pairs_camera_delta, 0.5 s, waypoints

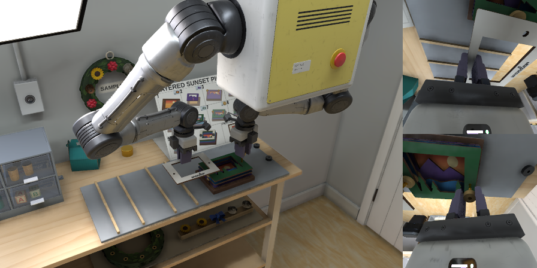R 150 63 1282, -1 86 50, 72 -34 60, 22. L -60 84 1242, -2 86 51, 48 45 -75, 13. Base. Camera 814, 1 -86 -51

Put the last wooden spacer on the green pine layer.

R: position x=+0 y=+11 z=+6 rotation rx=+0.4 ry=+0.1 rz=+0.4 grip=-22 | L: position x=+0 y=+0 z=+0 rotation rx=-0.2 ry=-0.5 rz=-0.3 grip=-13 | base forward=+0 left=+0 turn_left=+0.0
